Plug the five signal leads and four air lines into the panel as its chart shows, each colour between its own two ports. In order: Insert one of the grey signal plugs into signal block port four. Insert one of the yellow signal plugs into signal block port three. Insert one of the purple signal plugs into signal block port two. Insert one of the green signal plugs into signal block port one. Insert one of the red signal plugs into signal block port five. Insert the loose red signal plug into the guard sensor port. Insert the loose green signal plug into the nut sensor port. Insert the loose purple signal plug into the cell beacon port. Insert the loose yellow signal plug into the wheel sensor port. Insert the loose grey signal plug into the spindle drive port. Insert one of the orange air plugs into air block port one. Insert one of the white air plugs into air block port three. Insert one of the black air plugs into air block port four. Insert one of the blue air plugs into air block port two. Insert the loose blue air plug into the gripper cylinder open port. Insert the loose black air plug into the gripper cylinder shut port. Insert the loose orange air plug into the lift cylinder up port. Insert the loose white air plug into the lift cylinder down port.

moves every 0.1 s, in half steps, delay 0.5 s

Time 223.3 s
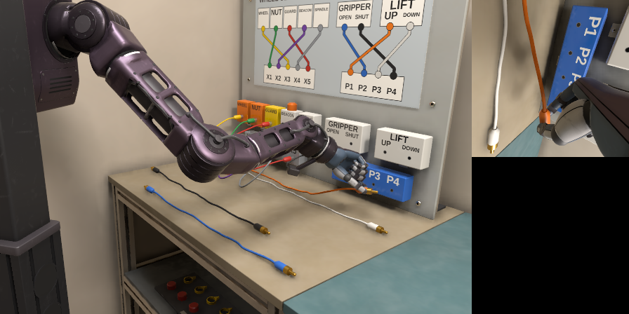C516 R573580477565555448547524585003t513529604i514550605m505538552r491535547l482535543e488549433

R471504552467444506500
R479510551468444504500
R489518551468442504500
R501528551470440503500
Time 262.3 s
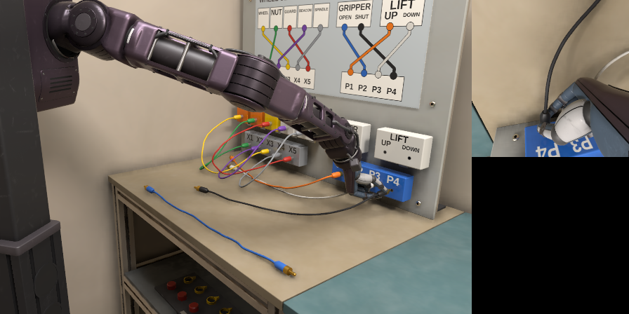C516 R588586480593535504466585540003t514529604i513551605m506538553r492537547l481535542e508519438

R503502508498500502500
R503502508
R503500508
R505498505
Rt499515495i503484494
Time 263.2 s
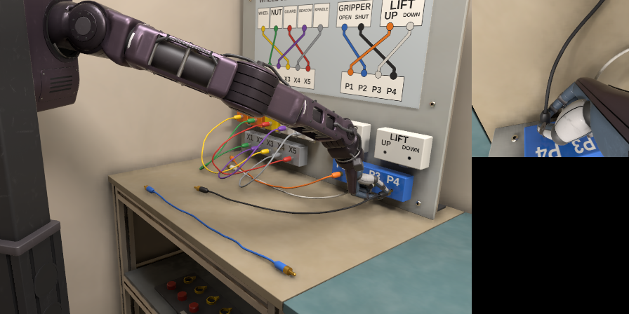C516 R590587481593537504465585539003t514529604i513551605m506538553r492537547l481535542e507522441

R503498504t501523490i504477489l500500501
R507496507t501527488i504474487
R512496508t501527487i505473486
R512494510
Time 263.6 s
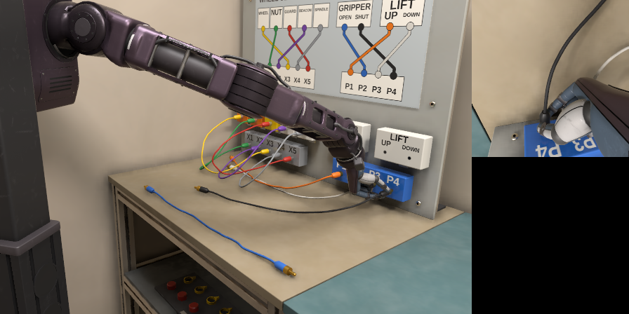C516 R591587481593537504465585539003t514529604i514551605m506538553r492537547l481535542e507523441

Rl501500500
hold
R505498505
hold
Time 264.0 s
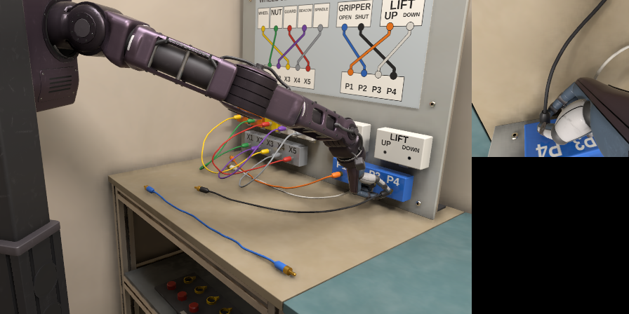C516 R592587482593537504465585539002t514530604i514551605m506538553r492537547l481535543e507524443

hold
Rt503527487
R505496507
R510496510
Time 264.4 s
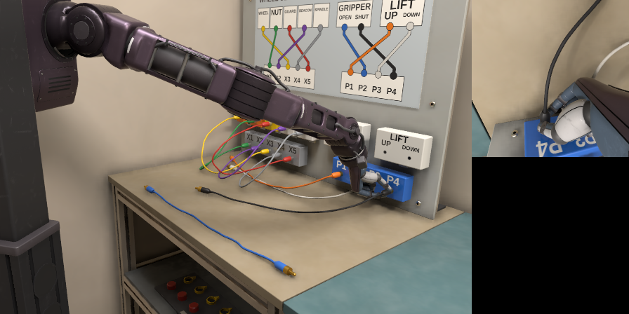C516 R592587482593537504464585539002t514530604i513551605m506538553r492537547l482536543e507525444

R512496512
R515494514
R514494512
hold
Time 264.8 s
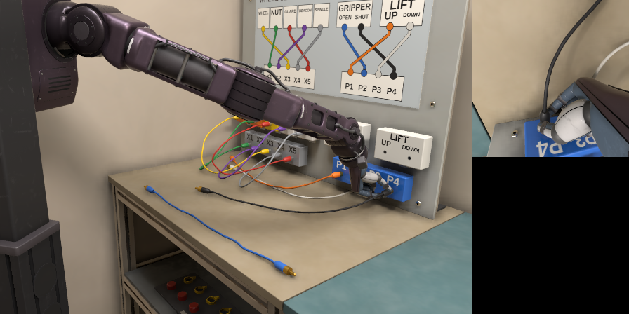C516 R592587482593537504464585539002t515530604i513551605m506538553r492537547l482536543e507525445

R509496506
hold
hold
R505496503
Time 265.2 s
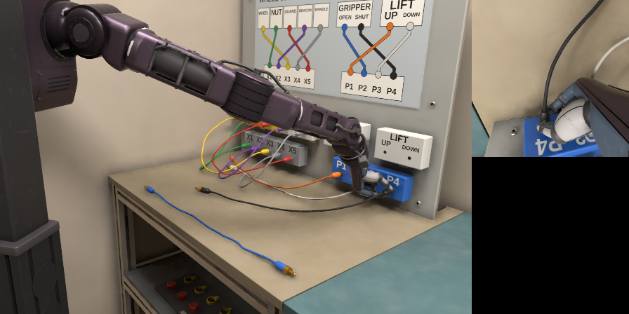C516 R593587483593538504464585539002t516530604i514551605m506538553r492537547l482536543e507526447

R498498500
R493500497
R489502496
R489500496
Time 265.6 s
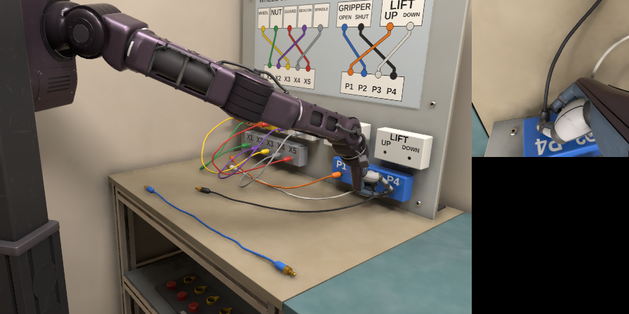C516 R593587483593538504464585539001t516530604i513551605m506538553r492537547l482536543e507526448

hold
hold
hold
R494496499
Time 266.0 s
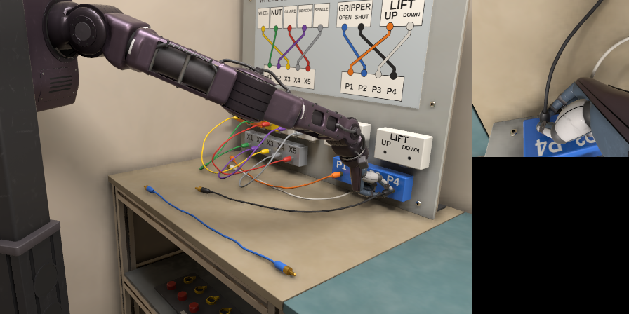C516 R593587483593537504465585539002t514530604i513551605m506538553r492537547l482536543e507524444

hold
hold
hold
R493498497t502526488i505474488r500499500
R491500497t501515494i503485494m500498503r500498502l501499502
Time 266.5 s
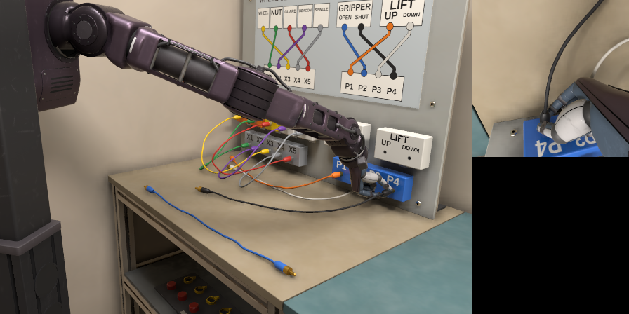C516 R593587483593537504465585539002t514530604i513551605m506538553r492537547l482536543e507524444

R491500495t499498499i500500499m499499507r500498506l501497504
Rt499490500i500508500m499499506r500499505l501498506
Rt499489500i499509500r500499505
Rt499490501i499509501m500500502r500500504l500500503
Rt500495500i500503500m500500502r500500504
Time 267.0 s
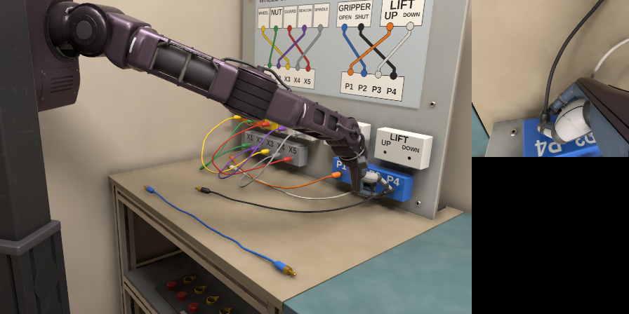C516 R593587483593537504465585539002t514530604i513551605m506538553r492536547l482535543e507524444

Rt500499500r499500504l500500501
Rm500500502r499500504
Rm500500502r499501504
Rr500502504
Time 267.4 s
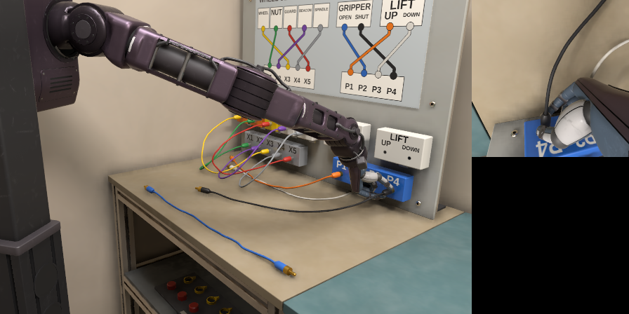C516 R592587482593537504465585539014t513521604i513558605m505537559r492534552l483533549e507524443

hold
R489496504
R467486508
R447476511499504496500
R437470511503512495500e507432462
R437468511509518492500r500500499e497466462
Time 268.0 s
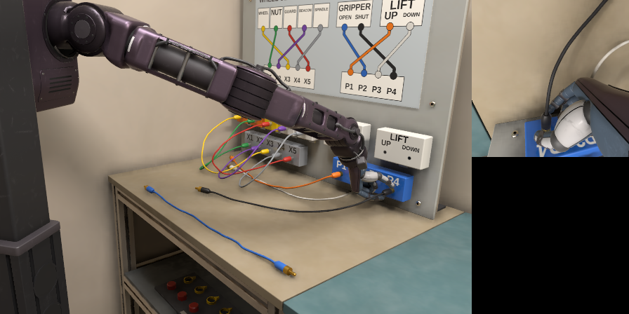C516 R592587482593537504464585539017t512519604i513560605m505536562r492533556l482533550e507524443

R439468509512526490500r500499497e484512456
R441474500518538485500
R440482492523550482500r500500498
R438490485529554481500
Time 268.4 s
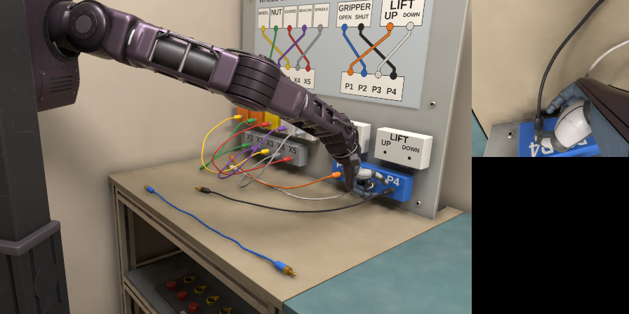C516 R586584483593536502467585540017t512519604i513560605m505536562r492534559l482533550e509513437

R437496477531556482500
R434502463534554484500
R430504451534552486500
R428508438536552487500
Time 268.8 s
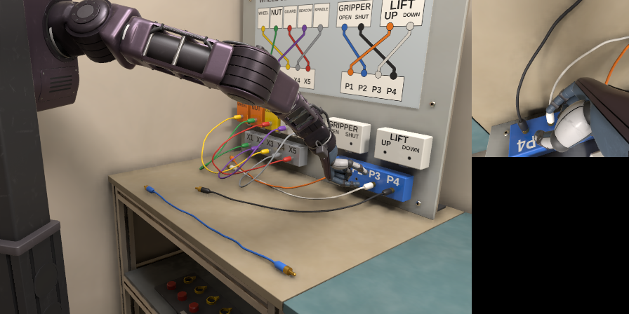C516 R574578483595529486483583553017t512519604i513560605m505536562r492533556l482533550e504520427

R429510429539550489500
R427514420541548491500
R425514410541544493500
R426514402541542493500
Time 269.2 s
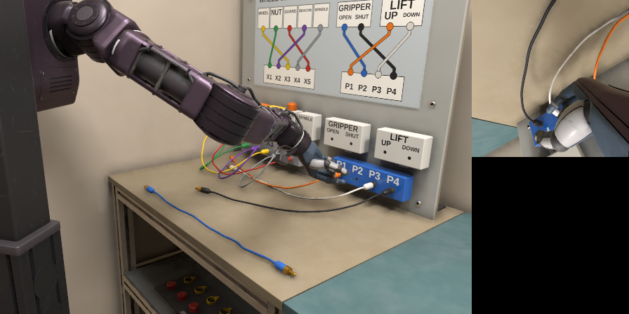C516 R561577476587525457515569571017t512519604i513560605m505536562r492534556l482533550e492536420

R427516399542538495500
R428518395542536495500e371504448
R432518394542534497500
R436520392544532496500
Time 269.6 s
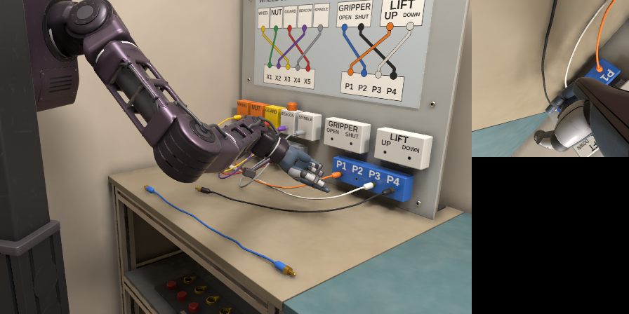C516 R547579461571534439545546577017t512519604i513560605m505536562r492534556l482533550e473546410

R443522398540528495500
R457526416530520497500
R473526440518512497500
R487516472508506499500
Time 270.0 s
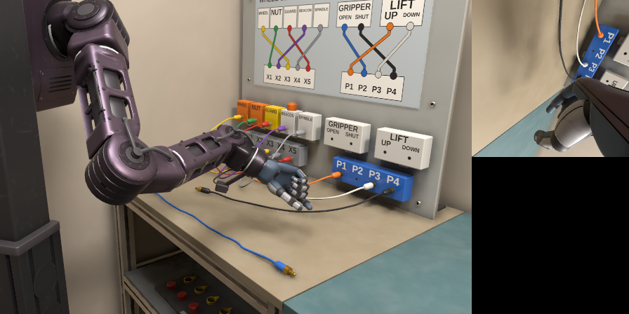C516 R533582439556550434566521572017t512519604i513560605m505536562r492534556l482533550e447547399

hold
R498500502500500500500
hold
hold
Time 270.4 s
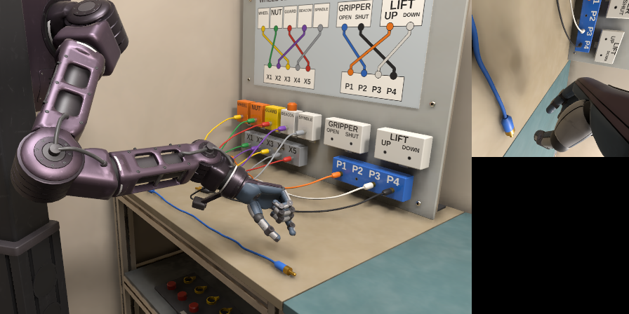C516 R522587420547565440578502563017t512519604i513560605m505536562r492534556l482533550e428544396

hold
hold
R499500504
R501500506
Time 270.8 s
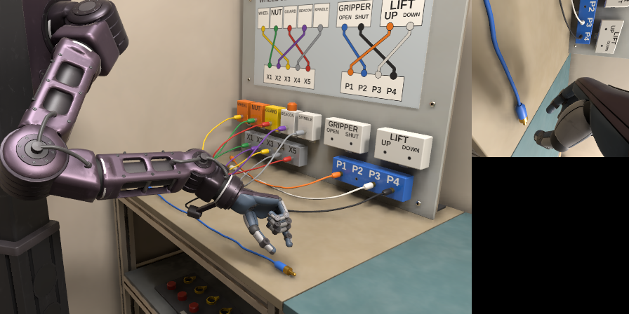C516 R522588418546566441579500562017t512519604i513560605m505536562r492534556l482533550e427544396

hold
R501500504
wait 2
R501512504
R503526504
R503532504
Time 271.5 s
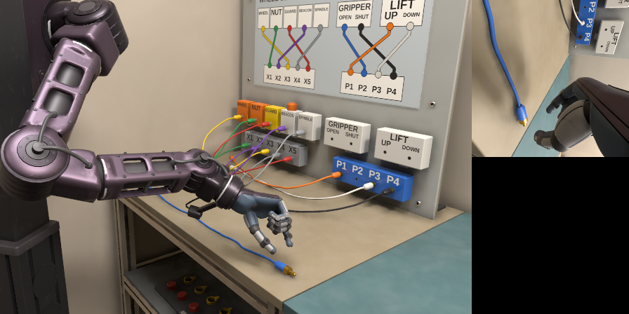C516 R522588418546566441579500562017t512519604i513560605m505536562r492534556l482533550e427544396

R502528502
R502524502
R502520500
R500518500
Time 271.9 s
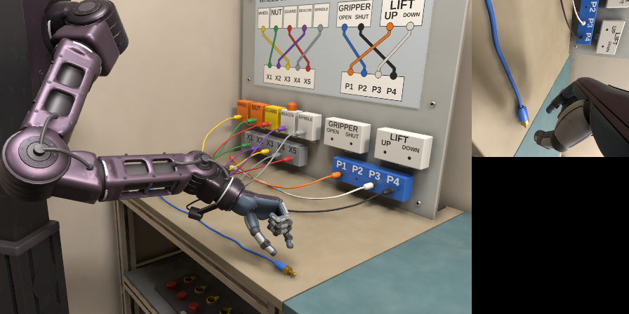C516 R522591418546566441579500562017t512519604i513560605m505536562r492534556l482533550e428546398

R500516500
R500510500
hold
hold
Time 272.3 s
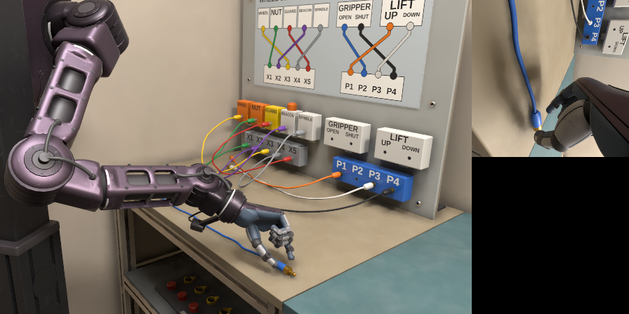C516 R523596418546566441579501562017t512519604i513560605m505536562r492534556l482533550e428549400

Rt500504500i499496500
hold
Rt500504500
Rt500504500i500496500
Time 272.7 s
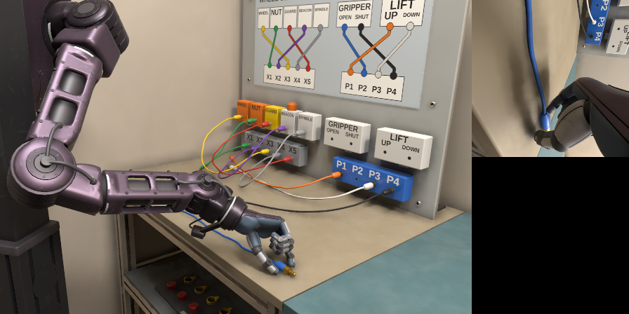C516 R523599418546566441579500562017t512519604i513560605m505536562r492534556l482533550e428550401

Ri500496500
Rt500503500i500496500
Rt500503500i501495500
Rt500503500i501495500
Rt500504500i501495500
Rt500501499i500498499
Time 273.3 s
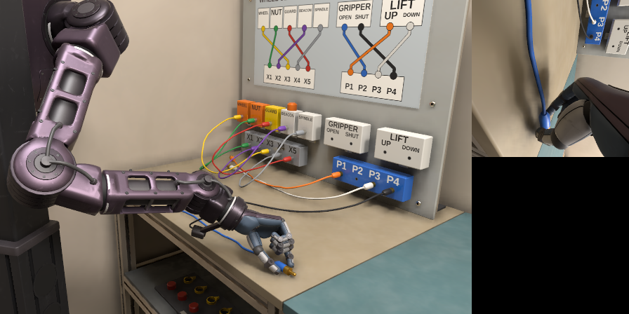C516 R523599418546566441579500562010t513524604i513556605m505536562r492534556l482533550e428550401

Rt501508498i501492497m500500499r500500498l500500499
Rt501514495i502486494m500500497l500500498
Rt502516494i503485494r500500497
Rm500500497l501500498
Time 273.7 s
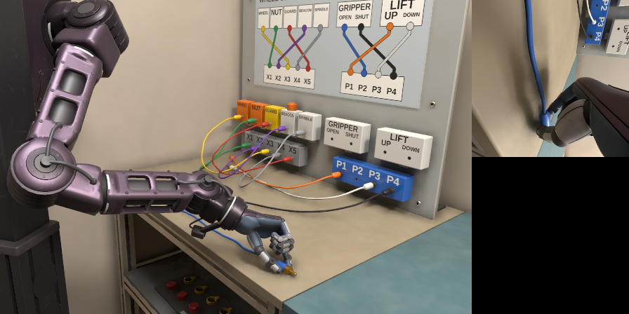C516 R523599418546566441579500562005t513526604i513551606m505536562r492534556l482533550e428550401

Rt502515495m500500497r500500498l501500498
Ri501485494r500500498
Rm500500497r500500498l500500498
hold
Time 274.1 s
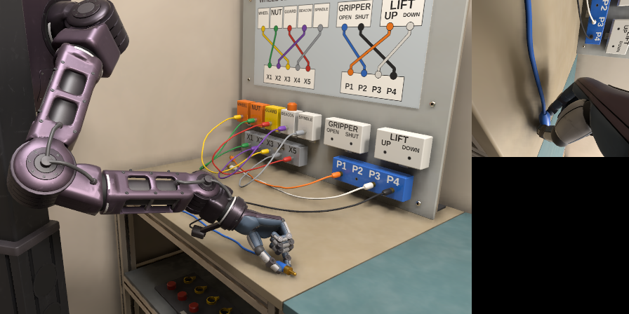C516 R523599418546566441579500562003t513527604i513550605m505537561r492534554l482533549e428550401

Rm500500498r500500498l500500498
Rm500500498r500500498
hold
Rm500500498r500501498l500501499
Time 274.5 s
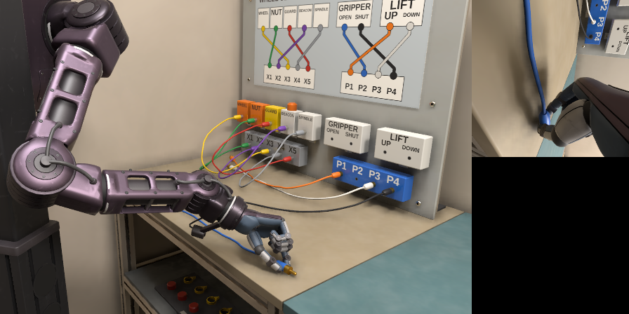C516 R523599418546566441579500562003t513528604i514550605m505537557r492534552l483533547e428550401

hold
R505484507498500500500
R517460515494498501500
R539442534480490504500m500501499r500501499l500501499
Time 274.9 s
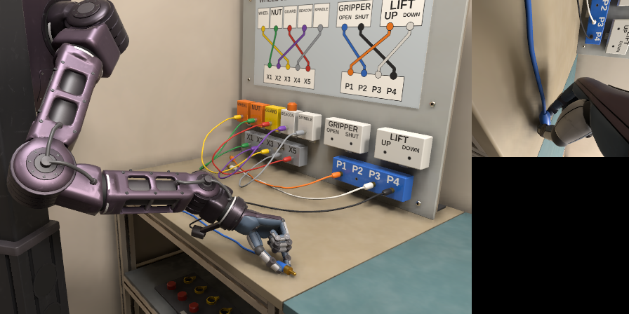C516 R523599418546566441579500562003t513528604i513550605m505537555r492533550l482533545e428550401

R563436556464482504500
R580440575454474506500e639478496
R588448584450470507500
R587458590448466507500
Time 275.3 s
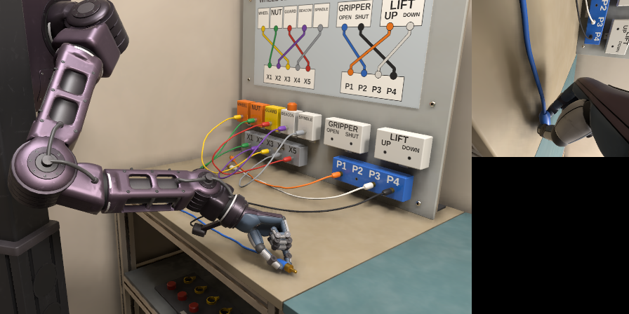C516 R525595419546565440578502562003t513528604i513550605m505537553r492534548l482534544e430549400

R584464595450464507500
R577470600453460508500
R573476603453456510500
R565484604455454512500
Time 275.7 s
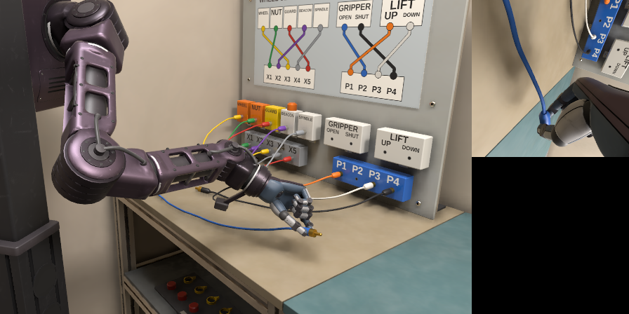C516 R540583431555549432567524570003t513528604i513550605m505538552r492535547l482535543e455544398

R557488604460452513500
R545494604464448516500
R534500602469444518500e576430564
R524508599473444521500e564430564
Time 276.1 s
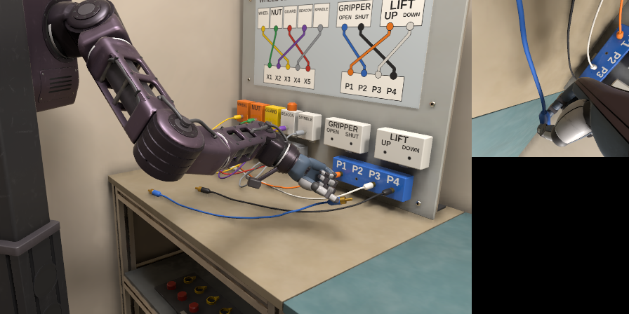C516 R557577451571529436545552573003t513528604i513550605m505538552r492535547l482535543e481537408

R515516597476442525500
R508522590480444526500
R506528578484448525500e534458565
R508532568490456524500e513508549
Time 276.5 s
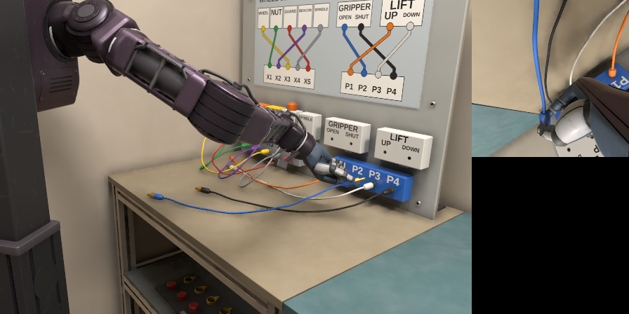C516 R568575472588522457513574566003t513528604i513550605m505538552r492535547l482535543e499525421

R512538557495468517500e497554541
R512538547498478513500
R505524530
hold
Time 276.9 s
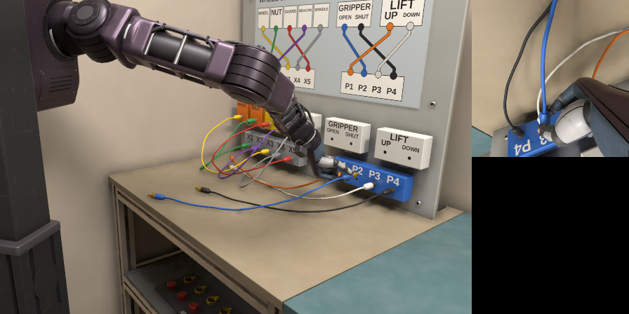C516 R570580491594533488478583552003t513528604i513550605m505538552r492535547l482535543e509513435

hold
hold
hold
hold
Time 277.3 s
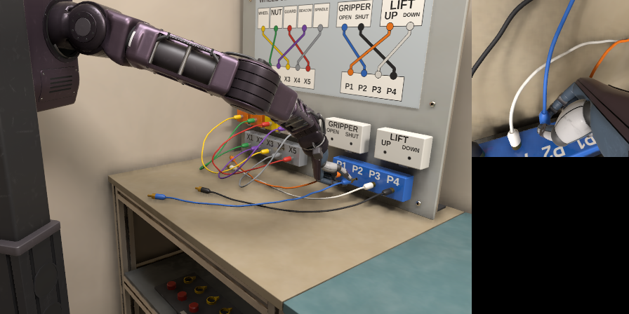C516 R573587501591541502462581545003t513528604i513550605m505538552r492535547l482535543e508522442

hold
R496498499
hold
hold
hold
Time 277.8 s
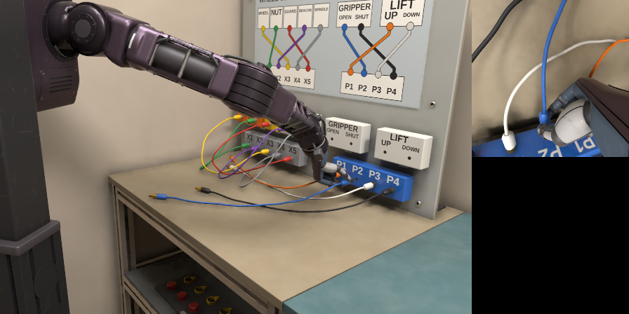C516 R573587501591541502462581545003t513528604i513550605m505538552r492535547l482535543e508522442

hold
hold
R503498504501500496500
R507498505505502493500
R507500507
